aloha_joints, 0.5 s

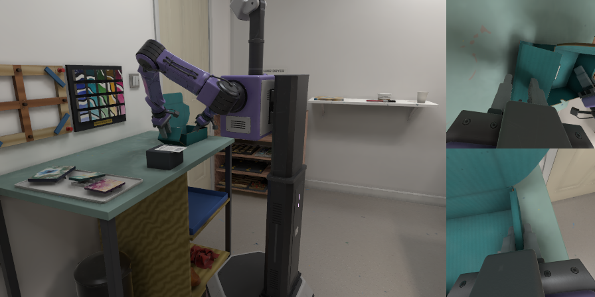R joints 108 63 52 121 -122 -59 92, 546 -251 29, 64 1 -76, 6 -100 4, 14. L joints 127 23 39 102 -27 -32 48, 522 36 78, 15 -48 -86, 4 -87 49, 31. Torso joints 737. Base. Camera -459 1162 383, 48 -84 -26, -87 -50 0
[2.216, 0.408, 0.676, 1.788, -0.477, -0.556, 0.841, 0.33, 1.880, 1.095, 0.903, 2.116, -2.137, -1.035, 1.603, 0.15, 0.737, 0.000, 0.000, 0.000]

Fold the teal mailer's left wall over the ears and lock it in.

[2.258, 0.222, 0.656, 1.765, -0.508, -0.372, 0.935, 0.96, 1.861, 1.079, 0.899, 2.105, -2.165, -1.035, 1.624, 0.10, 0.737, 0.000, 0.000, 0.000]
